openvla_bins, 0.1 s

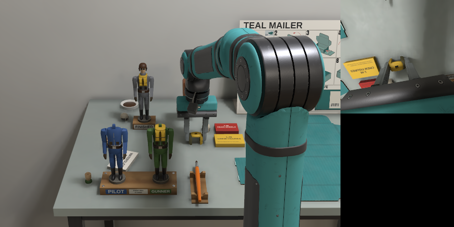R 74 65 1372, 0 89 46, -100 2 -4, 39. Base. Camera 718, 0 -89 -46

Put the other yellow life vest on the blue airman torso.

123 119 118 128 136 132 82 128 128 128
